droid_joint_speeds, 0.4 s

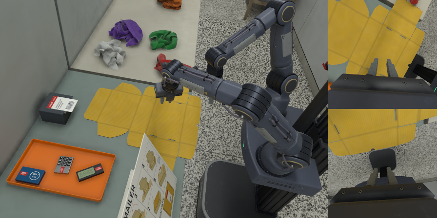R joints -30 29 0 101 -12 69 44, 373 -40 157, -17 1 -99, -10 -99 1, 25. L joints -7 47 19 70 -21 65 -38, 574 30 154, 6 -26 -96, -92 -38 5, 25. Torso joints 491. Base. Camera 515 831 958, 5 -68 -73, -97 -20 11

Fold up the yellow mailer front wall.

[0.00, 0.00, 0.00, 0.00, 0.00, 0.00, 0.00, 0.77, 0.05, 0.29, 0.19, -0.53, -0.01, 0.29, -0.74, 0.78, 0.000, 0.000, 0.000, 0.000]
